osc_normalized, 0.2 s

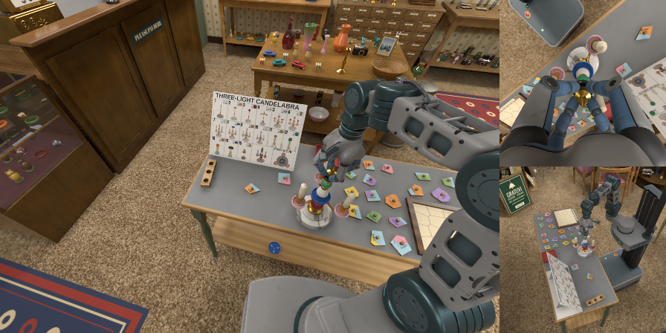R 463 -20 267, 0 0 -100, 100 4 0, 22, tips 0 -21 157, 20 0 157, 0 21 157, -21 0 157. Base. Head 8 50. Camera 17 174 789, 64 9 -77, 14 -99 0

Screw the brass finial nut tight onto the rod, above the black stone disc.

[0.000, 0.001, 0.005, -0.002, 0.000, -0.670, 0.91, 0.000, 0.000, 0.000, 0.000, 0.000, 0.000, 0.000, 0.000, 0.000, 0.000, 0.000, 0.000, 0.000, 0.000, 0.000, 0.000, 0.000]
